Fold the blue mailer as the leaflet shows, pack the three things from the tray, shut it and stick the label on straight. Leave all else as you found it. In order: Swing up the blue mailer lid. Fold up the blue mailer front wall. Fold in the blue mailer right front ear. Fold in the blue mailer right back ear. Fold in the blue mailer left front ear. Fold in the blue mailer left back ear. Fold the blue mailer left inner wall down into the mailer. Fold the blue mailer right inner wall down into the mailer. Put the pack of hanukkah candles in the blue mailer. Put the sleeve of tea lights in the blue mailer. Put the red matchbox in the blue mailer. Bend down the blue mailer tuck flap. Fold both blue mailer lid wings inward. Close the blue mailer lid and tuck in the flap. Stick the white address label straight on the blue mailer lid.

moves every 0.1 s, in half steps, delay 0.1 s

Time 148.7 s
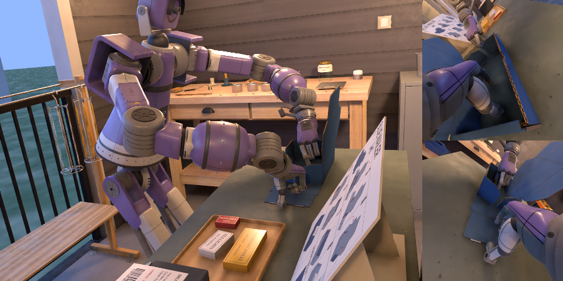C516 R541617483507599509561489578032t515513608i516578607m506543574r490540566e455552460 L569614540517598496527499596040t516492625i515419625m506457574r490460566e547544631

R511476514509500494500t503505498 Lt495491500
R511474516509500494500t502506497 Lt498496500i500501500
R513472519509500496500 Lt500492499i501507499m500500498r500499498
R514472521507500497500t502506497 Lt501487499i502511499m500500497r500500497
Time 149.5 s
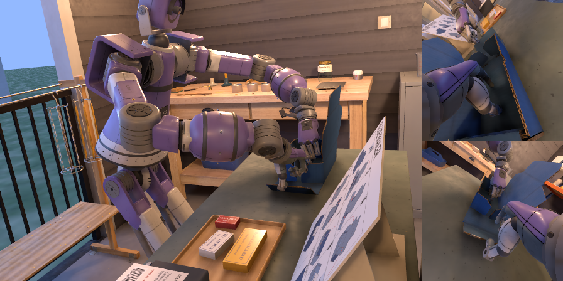C516 R544605488511598514561482577026t518519606i516578607m506543574r490540566e455549458 L570614540518598495527500596032t512488624i515426625m507456570r490460561e546544631

R524466535481500515500t499498500 Lt503498501i501495501m500500497r500499498
R525466540480500517500t499496501 Li500495501m500500499r500499500
R526468542480500517500t499496501e555460513 Lt503501500i500494500m500500501r500499502
R526472544481500515500 Lm500500503r500500503
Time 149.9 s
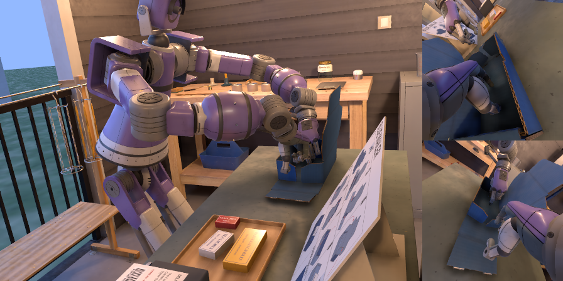C516 R548598496501600501562499579027t517518606i516578607m506543574r490540566e465542460 L570614540518598494527500596030t512486624i515425625m507456567r490459560e546544631

R528478546481500515500 Lt503502500
R527482548483500513500t500499500 Li500494501m500500502r500501502
R524482543495500503500 Lm500500502
R523480537510500492500 Lr500500502
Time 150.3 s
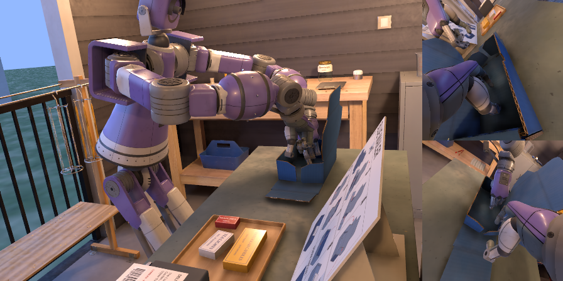C516 R552593506491599489561514578029t516516607i516578607m506543574r490540566e476537465 L570614540518598494527500596031t512486623i515425624m507456570r490459563e546544631

R518484530520500483500
R515488525524500482500 Lm500500501r500500501
R506492509519500487500 Lt503502501
R496494487512500492500
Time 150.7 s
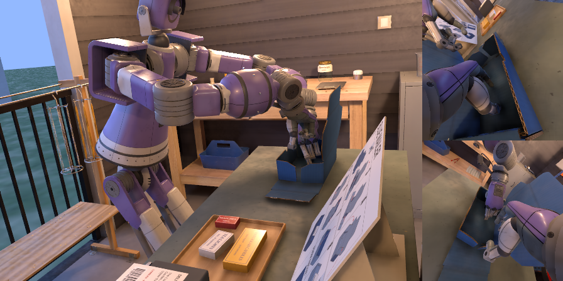C516 R556590512502600502562497579029t516516607i516578607m506543574r490540566e473540464 L570614540518598494527501596031t512486623i515425624m506456572r490459564e546544631

R487492465
R481490453e467490479
R479478451498498500500
R477468451496496497500 Lm500500501
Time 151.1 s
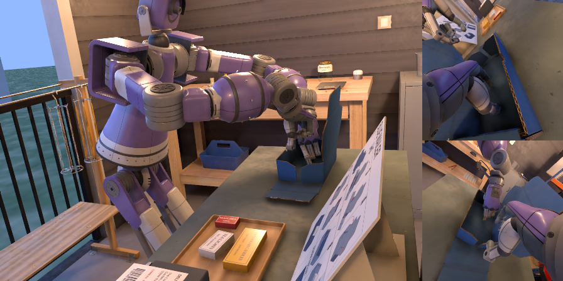C516 R552587505504600505562493579029t516516607i516578607m506543574r490540566e467539460 L570614540518598494527501596031t512486623i515425624m506456572r490459564e547544631

R475470450495494497500
R472476446493492496500
R465482438491488494500
R461484431487486491500
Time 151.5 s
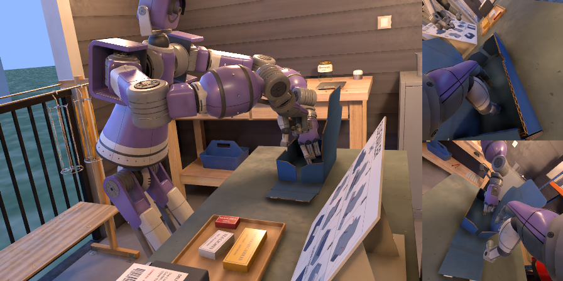C516 R546581494508600501557495582029t516516607i516578607m506543574r490540566e458536456 L570614540518598494527501596030t512486623i515425624m506457573r490459564e547544631

R461488431485484491500e451482482
R462486435485484491500
R476492457491490496500
R493498482496496499500
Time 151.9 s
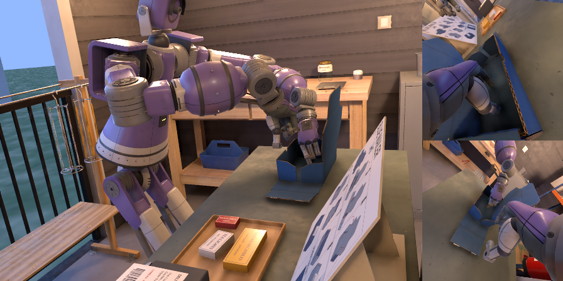C516 R538577480515598492548499588029t516516607i516578607m506543574r490540566e449534453 L570614540518598494527501596030t512486623i515425624m506457573r490459564e547544631

hold
hold
hold
hold
